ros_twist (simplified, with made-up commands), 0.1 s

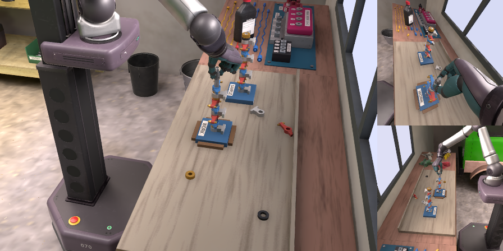R 484 -127 254, -23 19 -96, 63 78 0, 7, tips 15 31 124, 15 61 125, 6 45 63, -10 43 56, -22 42 51. Base. Camera 662 -1207 864, -19 78 -59, 97 24 0

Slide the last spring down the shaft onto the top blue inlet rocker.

twist: {linear: {x: -0.001, y: 0.007, z: -0.062}, angular: {x: 0.00, y: 0.00, z: 0.00}}
gripper: {position: 0.000}
thumb: {thumb_x: 0.000, thumb_y: 0.000, thumb_z: 0.000}
index: {index_x: 0.000, index_y: 0.000, index_z: 0.000}
middle: {middle_x: 0.000, middle_y: 0.000, middle_z: 0.000}
ring: {ring_x: 0.000, ring_y: 0.000, ring_z: 0.000}
little: {little_x: 0.000, little_y: 0.000, little_z: 0.000}
cmd_vel: {linear: {x: 0.000, y: 0.000}, angular: {z: 0.00}}
